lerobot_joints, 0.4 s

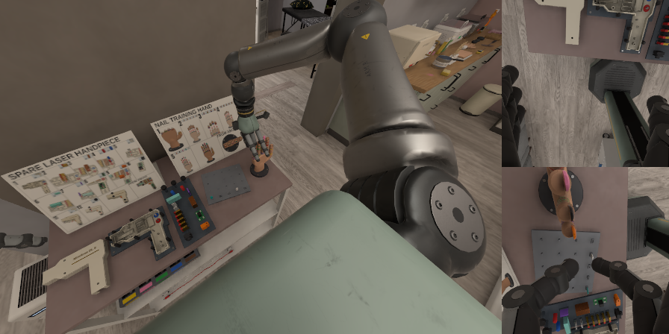R joints 114 41 -130 92 -73 25 -41, 524 -322 233, -17 1 -98, -98 7 17, 13, tips 0 -16 145, 23 99 133, 0 14 146, -23 101 130. L joints -17 134 23 123 -64 34 -123, 427 339 390, 0 0 -100, 0 -100 0, 126, tips 0 76 145, 23 -74 147, 0 -74 147, -23 -74 147. Torso joints 818. Base. Head -35 53. Camera 116 -42 746, 49 -34 -80, -57 -82 0
{"right_j1.pos": 114.4, "right_j2.pos": 41.4, "right_j3.pos": -130.3, "right_j4.pos": 91.9, "right_j5.pos": -72.8, "right_j6.pos": 24.7, "right_j7.pos": -41.0, "right_grip.pos": 10, "right_thumb_x.pos": 0.0, "right_thumb_y.pos": -16.1, "right_thumb_z.pos": 144.9, "right_index_x.pos": 23.0, "right_index_y.pos": 98.8, "right_index_z.pos": 132.5, "right_middle_x.pos": 0.0, "right_middle_y.pos": 14.3, "right_middle_z.pos": 146.4, "right_ring_x.pos": -23.0, "right_ring_y.pos": 101.5, "right_ring_z.pos": 130.3, "left_j1.pos": -16.9, "left_j2.pos": 134.1, "left_j3.pos": 23.2, "left_j4.pos": 123.5, "left_j5.pos": -63.9, "left_j6.pos": 33.8, "left_j7.pos": -122.6, "left_grip.pos": 100, "left_thumb_x.pos": 0.0, "left_thumb_y.pos": 75.7, "left_thumb_z.pos": 144.9, "left_index_x.pos": 23.0, "left_index_y.pos": -74.1, "left_index_z.pos": 146.5, "left_middle_x.pos": 0.0, "left_middle_y.pos": -74.1, "left_middle_z.pos": 146.5, "left_ring_x.pos": -23.0, "left_ring_y.pos": -74.1, "left_ring_z.pos": 146.5, "t1.pos": 817.9, "forward.pos": 0.0, "left.pos": 0.0, "turn_left.pos": 0.0, "pan.pos": -34.9, "tilt.pos": 53.1}

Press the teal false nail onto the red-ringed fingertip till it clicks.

{"right_j1.pos": 104.7, "right_j2.pos": 34.9, "right_j3.pos": -124.7, "right_j4.pos": 93.5, "right_j5.pos": -67.2, "right_j6.pos": 18.8, "right_j7.pos": -26.1, "right_grip.pos": 10, "right_thumb_x.pos": 0.0, "right_thumb_y.pos": -16.1, "right_thumb_z.pos": 144.7, "right_index_x.pos": 23.0, "right_index_y.pos": 102.9, "right_index_z.pos": 128.3, "right_middle_x.pos": 0.0, "right_middle_y.pos": 15.1, "right_middle_z.pos": 146.4, "right_ring_x.pos": -23.0, "right_ring_y.pos": 102.5, "right_ring_z.pos": 129.4, "left_j1.pos": -16.9, "left_j2.pos": 134.1, "left_j3.pos": 23.2, "left_j4.pos": 123.5, "left_j5.pos": -63.9, "left_j6.pos": 33.8, "left_j7.pos": -122.6, "left_grip.pos": 100, "left_thumb_x.pos": 0.0, "left_thumb_y.pos": 75.7, "left_thumb_z.pos": 144.9, "left_index_x.pos": 23.0, "left_index_y.pos": -74.1, "left_index_z.pos": 146.5, "left_middle_x.pos": 0.0, "left_middle_y.pos": -74.1, "left_middle_z.pos": 146.5, "left_ring_x.pos": -23.0, "left_ring_y.pos": -74.1, "left_ring_z.pos": 146.5, "t1.pos": 817.8, "forward.pos": 0.0, "left.pos": -0.2, "turn_left.pos": 0.0, "pan.pos": -34.8, "tilt.pos": 53.1}
